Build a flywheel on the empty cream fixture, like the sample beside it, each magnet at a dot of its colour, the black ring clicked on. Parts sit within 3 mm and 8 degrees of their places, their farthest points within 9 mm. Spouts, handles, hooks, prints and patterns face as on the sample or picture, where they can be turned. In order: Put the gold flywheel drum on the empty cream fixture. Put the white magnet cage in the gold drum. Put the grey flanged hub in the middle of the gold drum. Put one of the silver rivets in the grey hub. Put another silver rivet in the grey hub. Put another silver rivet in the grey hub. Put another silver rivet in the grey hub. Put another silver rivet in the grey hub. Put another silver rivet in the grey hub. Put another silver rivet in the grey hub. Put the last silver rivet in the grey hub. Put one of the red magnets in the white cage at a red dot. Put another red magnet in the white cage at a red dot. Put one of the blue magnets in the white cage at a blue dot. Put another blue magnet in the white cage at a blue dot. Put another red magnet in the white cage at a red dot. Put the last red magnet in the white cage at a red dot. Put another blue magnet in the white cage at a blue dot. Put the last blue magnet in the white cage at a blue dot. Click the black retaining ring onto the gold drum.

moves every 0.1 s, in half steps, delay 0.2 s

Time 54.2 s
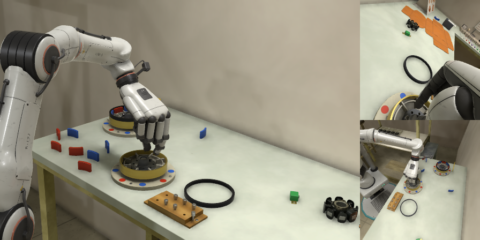C522 R487652571500600499576500435004t521548676i523585678m510562597r486558586l469557578e425566493

R540488403501474499500m499499505l501498504
R540494403501474499500r500499504l501500502
R542498402499474499500m500501502r500500503
R539498405499476499500m500501502r500501502
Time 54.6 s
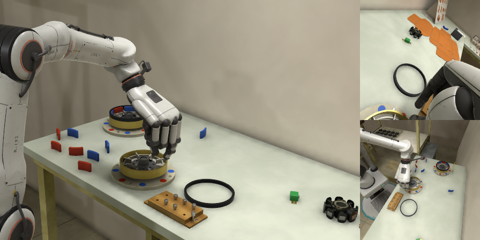C522 R494650555499600500586501448003t521548676i522586678m509560602r486556591l469555584e422561478

R540498403499476499500m500501502r500501502
R542498402499476499500m500501502
R540502403499474499500
R540508403499474499500
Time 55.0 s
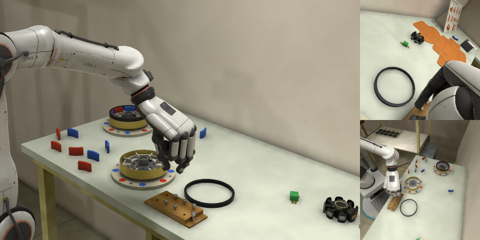C522 R503650534499600500594501466004t521548676i522586678m509561605r486557594l470556584e414559460

R538518407500476497500
R537528412500478497500
R528536430497484497500
R518536454497490497500
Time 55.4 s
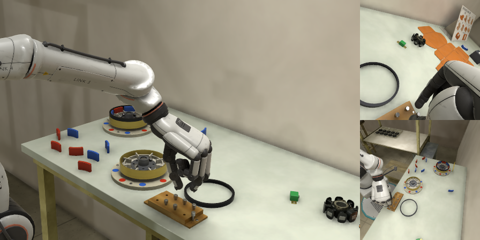C522 R511653514498600501599502485004t521548676i522586678m509562606r486557594l470556584e404560450

R510530478
R505520490499498499500
hold
hold
